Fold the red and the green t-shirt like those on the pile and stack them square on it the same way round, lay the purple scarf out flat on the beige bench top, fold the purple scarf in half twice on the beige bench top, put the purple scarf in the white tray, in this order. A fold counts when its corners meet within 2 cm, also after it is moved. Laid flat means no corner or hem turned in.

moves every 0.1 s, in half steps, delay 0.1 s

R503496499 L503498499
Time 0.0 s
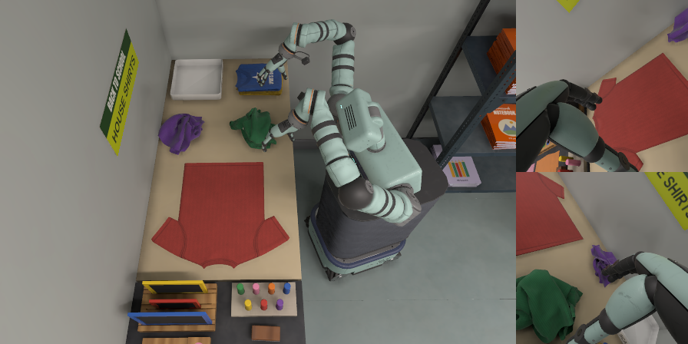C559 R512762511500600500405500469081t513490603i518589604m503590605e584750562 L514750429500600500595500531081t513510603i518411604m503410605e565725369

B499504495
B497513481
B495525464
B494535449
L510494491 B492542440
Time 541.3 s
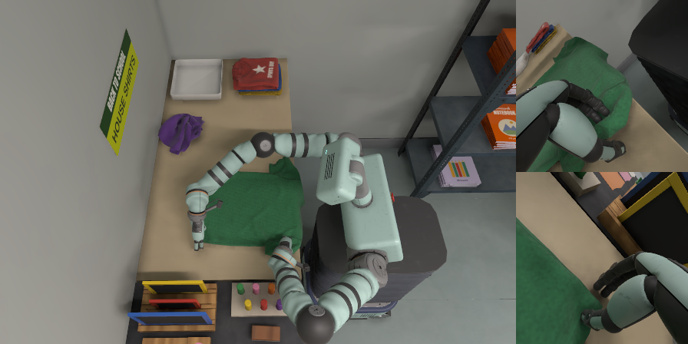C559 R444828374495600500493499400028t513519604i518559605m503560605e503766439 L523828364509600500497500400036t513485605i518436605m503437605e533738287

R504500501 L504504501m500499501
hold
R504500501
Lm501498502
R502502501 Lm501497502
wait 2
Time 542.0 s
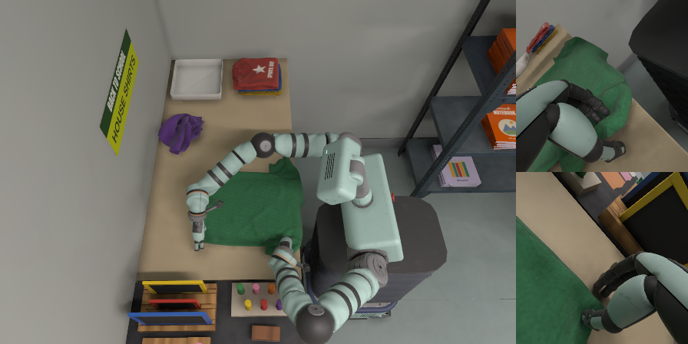C559 R444829374495600500493500400028t513519604i518559605m503560605e503767439 L523828364509600501497501400035t513485605i518436605m504438604e533738287

Lm500496502
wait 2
R503500503t500504500i500495500m500495500 Lt500494500i500505500m500503501
R502500505 L501502503
R502500505t500504500m500495500 L502502505m500504501
R502500505t500504500i500495500m500495500 L502502507t500495500i500505500m500504501
R502500505i500495500m500495500 L502502505t500495500i500505500m500504501
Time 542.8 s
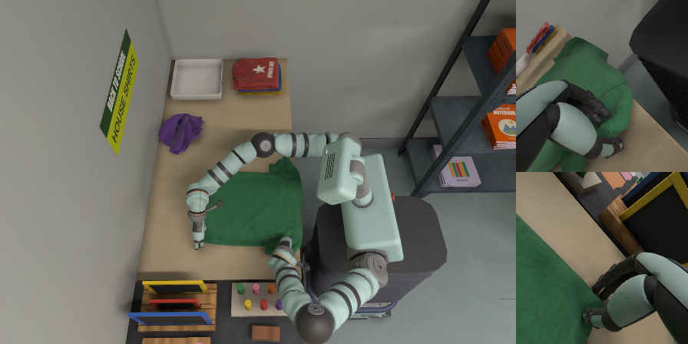C559 R444829375495600500493500400020t513522604i518555605m503555605e503767440 L523828365509600500497501400026t513480605i518441605m504441604e532738288

R502500505t500503500i500495500m500495500 L502502505i500505500m500503501
R502500505t500503500i500495500m500495500 L502502505t500496500i500505500m500503501
R504502506t500503500i500495500m500495500 L501502504t500495500i500505500m500503501
R504502506t500503500i500495500m500495500 L501502504t500495500i500505500m500503501
R502500505t500503501i500494500m500494500 L502502505t500495500i500505500m500503501
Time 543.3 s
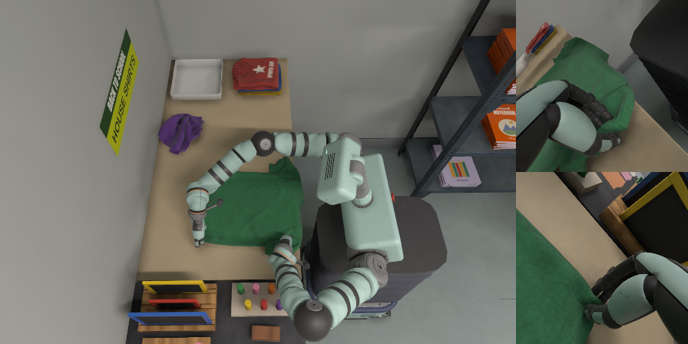C559 R444829376494600500493500400009t513527604i518548605m503548606e503767441 L523828366509600500497501400014t513474605i518448605m504447604e531737290

R502502505t500503501i500494500m500494500 L502502505t500495500i500505500m500503501
Rt500503501i500494499m500494500 Lt500495500i500506500m500503501
Rt500505500i500493498m500494499 L502504501t500494500i500506500m500503501
Rt500506500 Lt500493499i500507499m500503501
Rt500504499i499497499m500498499 Lt500492499i499508498m500503501
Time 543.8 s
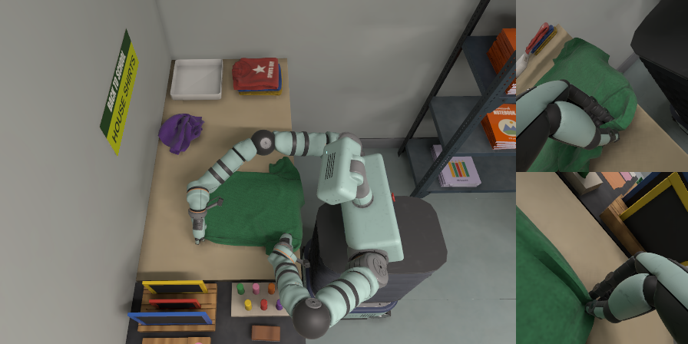C559 R444829377494600500493500400000t513530605i518542606m503541606e503766441 L524829367509600500497501400004t513470606i518453606m504453604e530737291

Rt501511497i498492497m501495498 L501502498t500492498i499506498m500499501
Rt502519493i498487494m501492496 Lt501483494i498511496m500502499
Rt503525490i498483492m501490495 Lt502475490i498515493m500505498
Lt503473489i498516493m500506498
Ri500483492 Lm500506498
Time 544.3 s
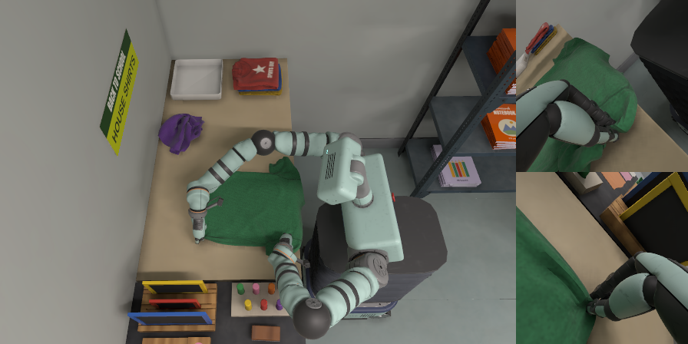C559 R444829377494600500493500400000t511531605i515542605m503539606e503766441 L524828367509600500497500400001t512469606i518457606m504454604e531737291

R502502501
hold
hold
hold
R504498501 L501494503
R503492503 L501484504
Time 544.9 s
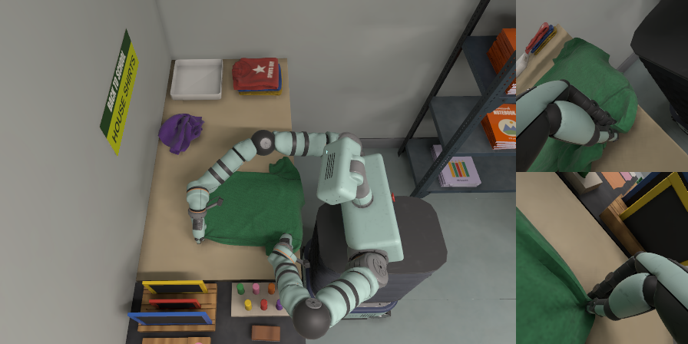C559 R444829377494600500493500400000t512531605i518541605m506540606e503766441 L524828367509600500497500400000t512469606i519457606m504455604e531737291

R504484506 L502474507499498502500
R506478508 L503468510t503473489i497516493
R505476510502498501500 L506466515
R504478512 L504470518
R504482514 L502472520e495504502
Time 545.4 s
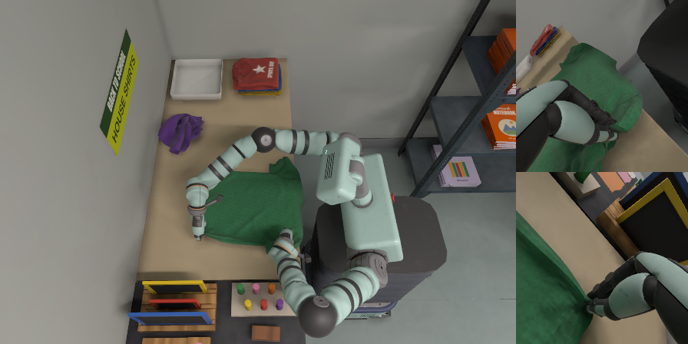C559 R444824378494600501494500400000t512531605i518541605m506540606e503764443 L524821369508600500498500400000t512468606i519457606m503454605e534733291

R503484516 L502474524e492504506
R504484518 L504478527
R504486520 L505480529
R503486522 L504480531
R506486521 L504482531
